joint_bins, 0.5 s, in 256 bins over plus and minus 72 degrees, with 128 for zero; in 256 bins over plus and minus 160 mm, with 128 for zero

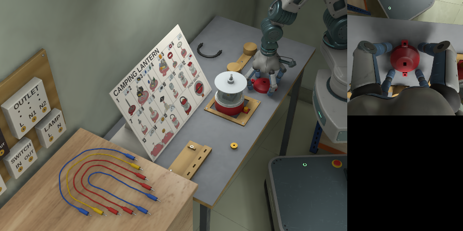R joints 84 -88 16 140 0 23 -12, 333 -145 17, 0 0 -100, 96 28 0, 92, tips 0 -56 157, 55 0 157, 0 55 157, -55 0 157. Torso joints 573. Base. Camera 673 1286 1370, 1 -68 -73, -100 2 -3

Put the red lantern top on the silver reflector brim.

128 128 128 128 128 128 128 89 128 148 125 101 128 122 128 102 122 155 128 122 128 128 128 128
